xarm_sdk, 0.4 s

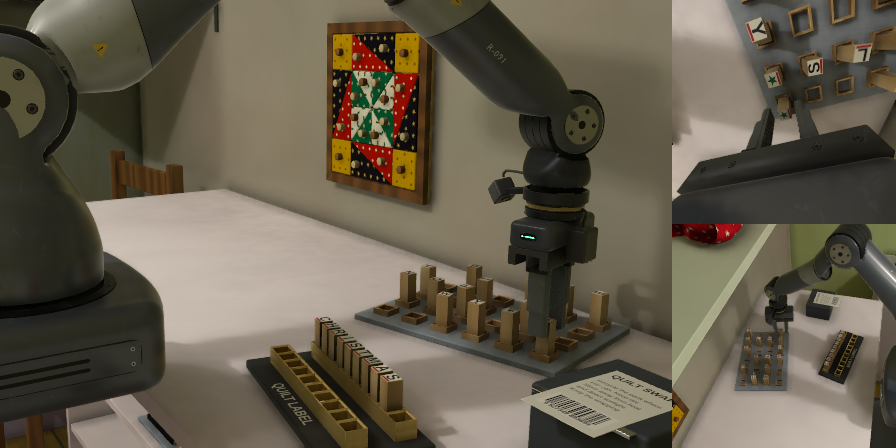R 590 -135 53, 0 0 -100, 96 27 0, 32. Base. Camera -77 -730 351, 53 82 -21, 84 -54 1
arm.set_servo_cartesian([589.9, -135.3, 52.6, -179.8, -0.1, 105.6])
arm.set_gripper_position(247)
base.move(0.0, 0.0, 0.0)

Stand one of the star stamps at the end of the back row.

arm.set_servo_cartesian([590.5, -134.8, 46.1, -179.9, 0.0, 105.6])
arm.set_gripper_position(0)
base.move(-0.2, 0.2, 0.0)
